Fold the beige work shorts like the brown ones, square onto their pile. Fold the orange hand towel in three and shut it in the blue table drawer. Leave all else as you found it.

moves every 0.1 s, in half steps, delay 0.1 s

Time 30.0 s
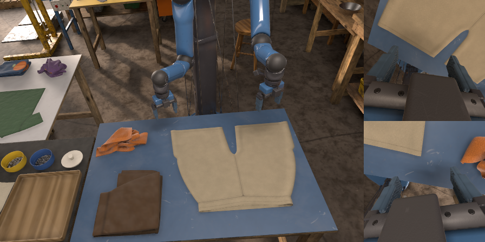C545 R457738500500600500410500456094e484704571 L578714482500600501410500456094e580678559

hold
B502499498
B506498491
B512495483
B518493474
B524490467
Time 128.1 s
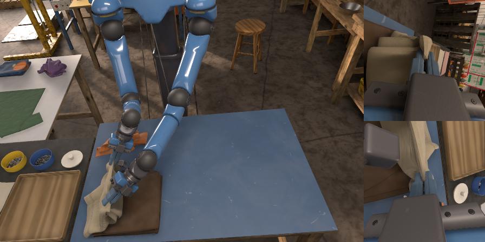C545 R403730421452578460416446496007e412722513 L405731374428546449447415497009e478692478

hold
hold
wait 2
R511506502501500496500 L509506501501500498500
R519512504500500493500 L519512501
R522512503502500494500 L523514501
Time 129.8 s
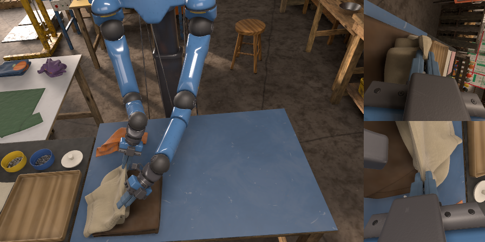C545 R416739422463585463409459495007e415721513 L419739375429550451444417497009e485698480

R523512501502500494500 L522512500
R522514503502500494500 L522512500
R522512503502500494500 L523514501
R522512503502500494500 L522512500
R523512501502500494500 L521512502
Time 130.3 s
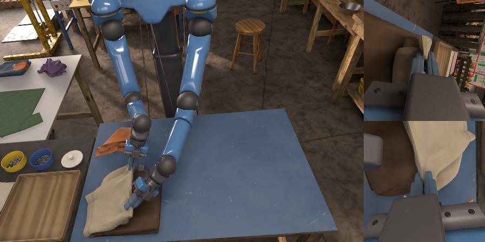C545 R422743422467588465407464495007e416721513 L425743375429551451444417497009e487700480

R523512501502500494500 L523514501501502498500
R523512501502500494500 L523514501
R523512501502500494500 L522512500
R522512503502502494500 L522512500
R522512503500502493500 L523512501
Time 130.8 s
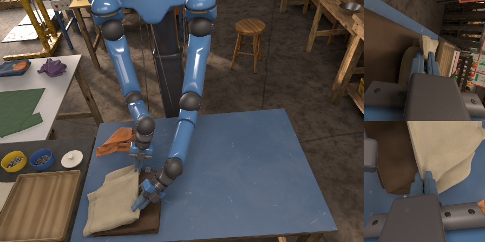C545 R429747422472590467405469495007e418720512 L431747375429551452443418497009e491701480

R523512501500500493500 L523512501
R525512502502500494500 L523512501
R523510501502500494500 L523512501501500498500
R513506502 L514508500
hold
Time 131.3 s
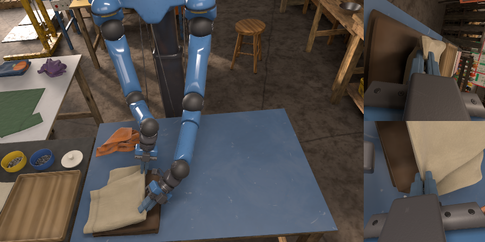C545 R435751422477592468403474495007e419720512 L437751376429552453443418496009e494702480

hold
hold
hold
hold
hold
hold
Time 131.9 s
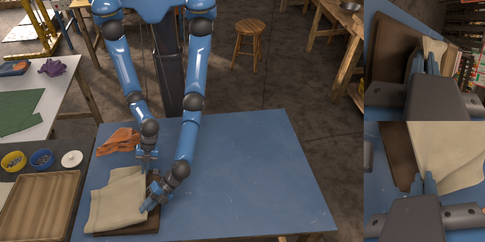C545 R435751422477592468403475495007e419720512 L437751376429552453443418496009e493702480

R506502502 L507502500
R513504502499500497500 L513506502497500501500
R516506501 L516508501497498501500
R514506500501500498500 L514506500
R514506500501500498500 L513506499
R514508500499500497500 L512508501498500499500
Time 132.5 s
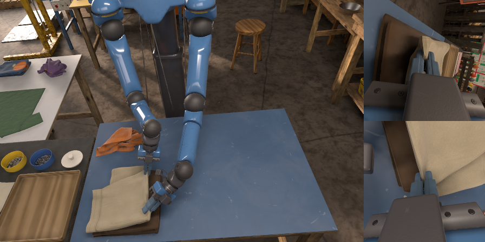C545 R438752422478592468403476495007e420720512 L441753376429551452443418497009e495703481

R512508501499500497500 L512506501
R511508502501500496500 L512506501498498499500
R511508502 L512508501
R509508501 L510510500
R510508500 L510508500
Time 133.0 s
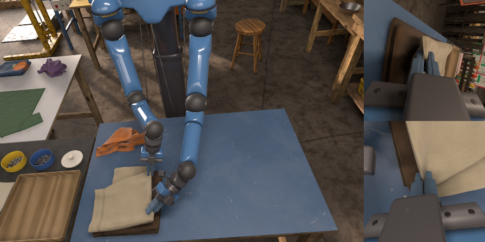C545 R441755422481593468403478495007e420720512 L443755376430551451442418498009e496704481

R509508501499500497500 L509508501
R509508501 L509510501
R508508503 L506510502
R506506502
hold
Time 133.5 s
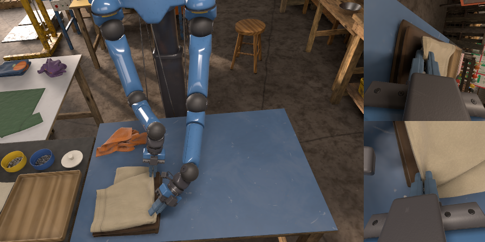C545 R443757422481593468402479495007e421720512 L446757376430551451442418498009e497703481

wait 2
R502500501501500498500 L500500500500500500529
L498498499
L496494499
L493490500
L493490500
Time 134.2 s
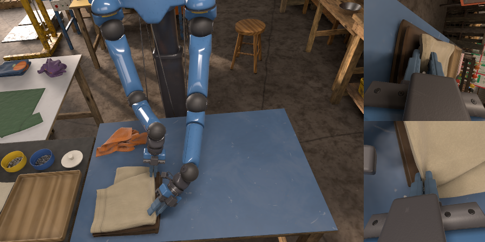C545 R443757422481593468402479495007e421719512 L445757376430551451442418497026e497703481

L497494501
L500492500
L506494502
L515494503501500498500
L521496505
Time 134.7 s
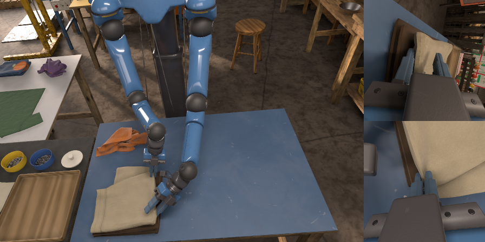C545 R443757423481593468402479495007e421719512 L445755376430552451442419497038e497705482

L525498505499500497500
L528496505499500497500
L532496507
L534496506501500498500
L536496508501500496500
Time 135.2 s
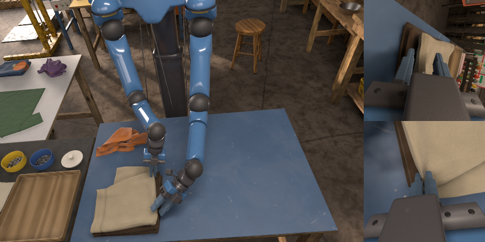C545 R443757422481593468402479495007e421719512 L452754377431553451440420497038e500708484

L538494509501500496503
L538492511501500491500
L541488514501500484505
L547486520504502481500
L552480523504502481500
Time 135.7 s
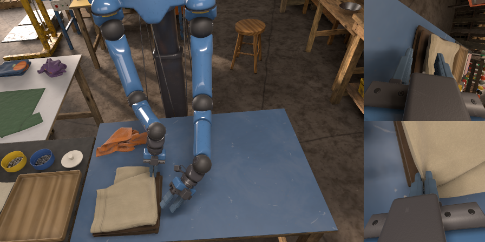C545 R443757422481593468402479495007e421719512 L463752380436559451434425496043e504712488

L557478527502500479500
L560476529502500479505
L562476533504502481500
L561476534504502481500
R500500500500500507500 L558478535504502481500
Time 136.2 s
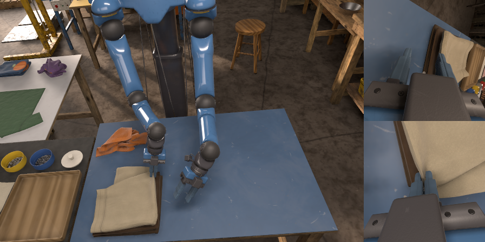C545 R443757423481593468402479495007e421719512 L478746388448571454421439495048e508717494

R500500500500500514500 L560480533504502481504
R502500501499500516500 L558482532504502481500
R502500501499500516500 L555482533504502481500
R500498500500500517500 L554482534505502482500
R500498500500500517500 L553484536506500480503
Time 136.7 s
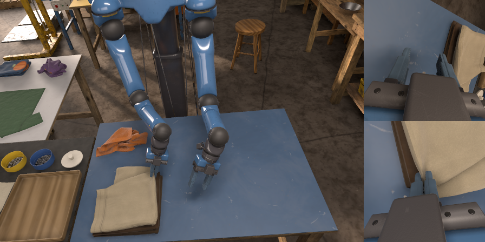C545 R443757423471590468406467495007e424718511 L495740397461581456411455495052e511719498

R500500500498498518500 L553484536506500480500
R500498500496498519500 L553484536505502482500
R500498500498500521500 L553484539505502482500
R499500502498500521500 L555486540505502482504
R501500503498500521500 L554486542505502482500
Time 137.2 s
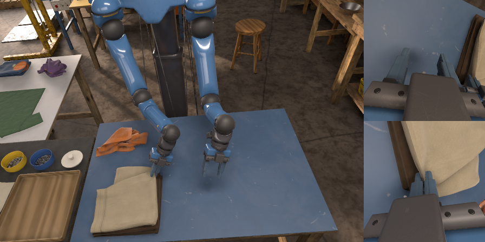C545 R443757422455583467413451495007e429716510 L510736407476589461404472494055e514721500

R500500500496500519500 L554486542506500480500
R500500500498498518500 L551486542506500480500
R499500502499498519500 L548488540504502483500
R500500500498500521500 L531492526502502489500
R502500501498498521500
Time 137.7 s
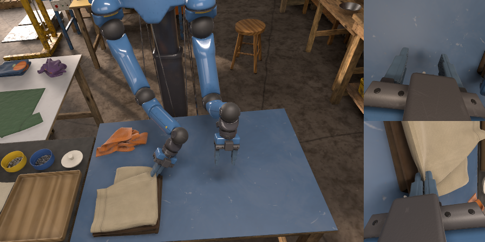C545 R443757423441572465424435495007e433713509 L524732418492593465401489495059e516723504

R502502501498498521500
R500500500498500521500
R500500500496498519500
R500500500498498518500
R499500502499500512500
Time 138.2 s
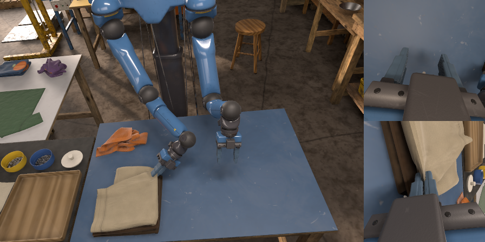C545 R444758423428559463438422496007e438709507 L526732419493594465401491495059e516723504

hold
hold
hold
hold
R500498500500500500531
R497496501
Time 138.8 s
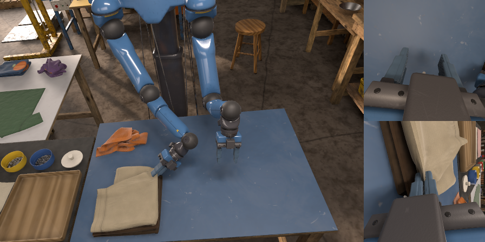C545 R444758423425555462442419496007e440707506 L526732419493594465401491495059e516723504

R494494501
R493492500
R493490500
R493490500
R502492501499500497500
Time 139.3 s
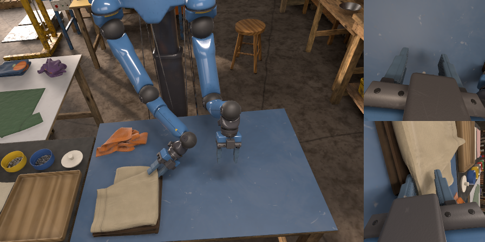C545 R442756423426555462442419496038e439708507 L526732419493594465401491495059e516723504

R511494502499498494500
R520496506499498494500
R528496509499498494500
R535496509498498492500
R537496510498498492500
